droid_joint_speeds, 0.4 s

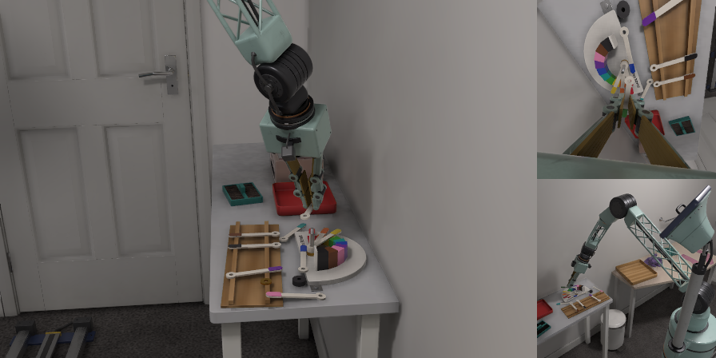R joints -10 52 98 56 23 78, 906 274 127, 21 37 -90, -88 48 -1, 10. Torso joints 220. Base. Camera 723 -995 649, 6 93 -35, 100 -8 -2

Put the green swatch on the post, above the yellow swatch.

[-0.03, -0.01, 0.06, 0.13, -0.33, 0.57, 0.96, 0.000, 0.000, 0.000, 0.000]
